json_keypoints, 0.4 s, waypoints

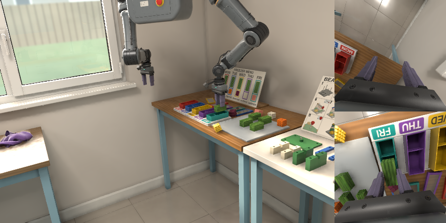R 227 -212 902, 0 0 -100, 51 86 0, 34. L 285 360 994, 0 0 -100, 18 98 0, 66. Base. Camera -1297 -863 1400, 79 54 -30, 54 -84 -9
{"right": {"points": [226.6, -211.9, 1021.7, 213.1, -235.6, 901.7, 240.9, -188.9, 901.7]}, "left": {"points": [284.7, 360.0, 1113.6, 292.5, 402.7, 993.7, 277.2, 317.7, 993.5]}, "base": [0.0, 0.0, 0.000]}

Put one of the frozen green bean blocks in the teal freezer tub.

{"right": {"points": [226.7, -212.7, 1017.5, 214.5, -234.3, 897.4, 240.0, -191.3, 897.5]}, "left": {"points": [284.7, 359.7, 1113.5, 292.5, 402.3, 993.6, 277.2, 317.3, 993.4]}, "base": [0.3, 0.0, 0.000]}
